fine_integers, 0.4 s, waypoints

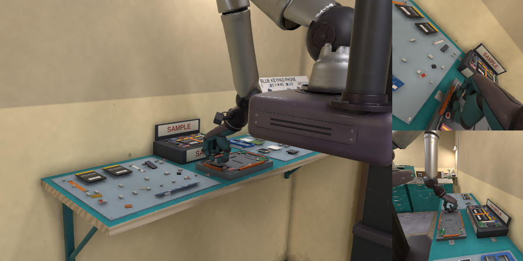R 452 -95 29, 0 -7 -100, 100 5 0, 4, tips 17 31 107, 18 57 108, 7 44 74, -10 40 66, -21 39 59. Base. Camera -255 677 355, 70 -68 -21, -69 -72 3
45241,-9508,2929,21316,22361,-833,385,1720,3129,10677,1844,5662,10810,659,4365,7397,-1016,4043,6584,-2122,3866,5931,0,0,0

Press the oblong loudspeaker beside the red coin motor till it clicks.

45253,-9422,2673,21632,22691,-187,30,1715,3761,10586,1844,5162,10810,655,4368,7342,-1021,4027,6528,-2081,3869,5950,-18,41,-1
